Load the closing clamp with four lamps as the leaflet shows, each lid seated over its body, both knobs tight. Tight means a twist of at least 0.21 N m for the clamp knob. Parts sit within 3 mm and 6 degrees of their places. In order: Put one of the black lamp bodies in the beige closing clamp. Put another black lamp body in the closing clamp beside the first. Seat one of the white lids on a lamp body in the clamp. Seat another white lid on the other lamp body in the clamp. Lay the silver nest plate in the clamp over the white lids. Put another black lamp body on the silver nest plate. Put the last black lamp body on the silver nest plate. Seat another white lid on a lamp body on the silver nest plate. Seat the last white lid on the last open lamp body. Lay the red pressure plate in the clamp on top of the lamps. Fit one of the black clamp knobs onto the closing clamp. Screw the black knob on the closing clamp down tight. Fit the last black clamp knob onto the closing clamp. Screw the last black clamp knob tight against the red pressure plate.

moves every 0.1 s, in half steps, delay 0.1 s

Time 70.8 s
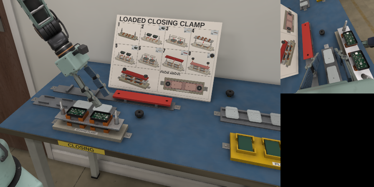C533 R462622433554583484473499404058e421497387

R502524501
R499528502
R500524500
R500516500502500501479
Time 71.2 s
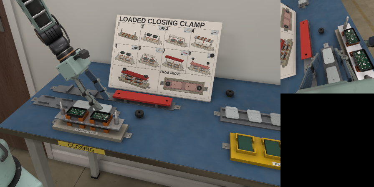C533 R462627433554583484472499404058e421500390

R500508500
R500504500
R500502500
hold
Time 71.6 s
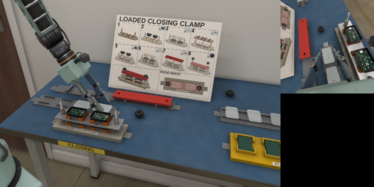C533 R462629433554583484473499404042e421501391

hold
R500502500500500500494
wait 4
R500492500
R498478499
R497458495498500501500
R493444488
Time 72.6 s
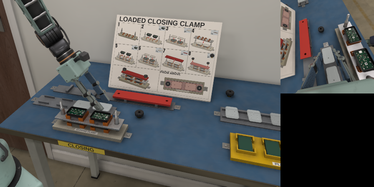C533 R462627433553583484473499404042e421499390

R477440471496500505500
R462446452495500509500
R454460441495500511500
R451474437492502512500
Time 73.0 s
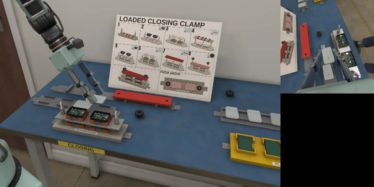C533 R457615427550585483473497404042e421491378

R457488444493502510500
R466500457493502509500
R477508471
R488512484497500503500
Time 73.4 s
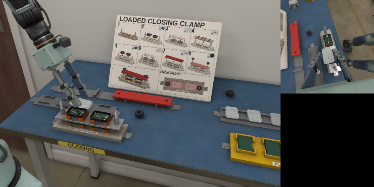C533 R448611415544587479473491404042e420487369

R495508495
hold
hold
R500510500
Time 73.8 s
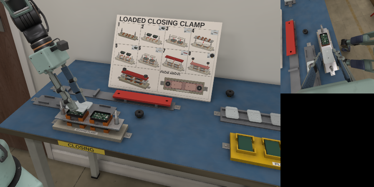C533 R446613413543588478473489404042e420487369

R499518502
R499516502
R498508499
R495504496
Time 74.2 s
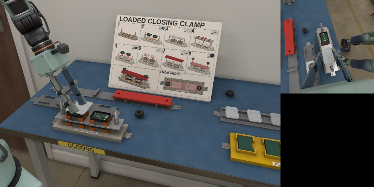C533 R446615413543588478473489404042e420487371

R491502495501500498500
R491502495505500491500
R493506496508500486500
R495508496511500484500
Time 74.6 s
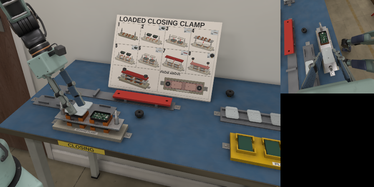C533 R445616412545587479473491404042e418487371

R496506499508500488500
R500504500504500493500
R504504501
R506502502
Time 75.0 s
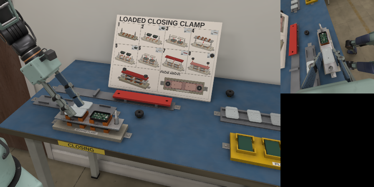C533 R444617412554583485473500404042e415488372

hold
hold
hold
R500500500
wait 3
R500500500500500500515
